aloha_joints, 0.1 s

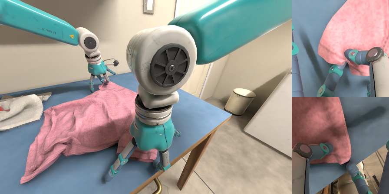R joints 89 18 -98 109 78 -66 -103, 295 -1 16, 0 1 -100, -83 -56 -1, 32, tips 0 -23 123, 93 0 111, 0 22 123, -96 0 109. L joints 81 40 -93 61 -98 56 -74, 648 259 44, 33 5 -94, -43 -88 -20, 0, tips 0 17 121, 85 0 117, 0 4 122, -76 0 122. Torso joints 439. Base. Head 3 32. Camera 167 4 254, 85 4 -52, 5 -100 0
[1.411, 0.698, -1.617, 1.071, -1.714, 0.973, -1.293, 0.00, 0.000, 0.017, 0.121, 0.085, 0.000, 0.117, 0.000, 0.004, 0.122, -0.076, 0.000, 0.122, 1.549, 0.317, -1.718, 1.900, 1.366, -1.160, -1.804, 0.25, 0.000, -0.023, 0.123, 0.093, 0.000, 0.111, 0.000, 0.022, 0.123, -0.096, 0.000, 0.109, 0.439, 0.000, 0.000, 0.000, 0.050, 0.551]

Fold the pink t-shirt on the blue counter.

[1.411, 0.698, -1.617, 1.071, -1.714, 0.973, -1.293, 0.00, 0.000, -0.006, 0.106, 0.086, 0.000, 0.117, 0.000, 0.036, 0.089, -0.076, 0.000, 0.122, 1.545, 0.314, -1.722, 1.896, 1.361, -1.157, -1.804, 0.25, 0.000, -0.022, 0.123, 0.097, 0.000, 0.108, 0.000, 0.022, 0.123, -0.097, 0.000, 0.108, 0.439, 0.000, 0.000, 0.000, 0.048, 0.551]
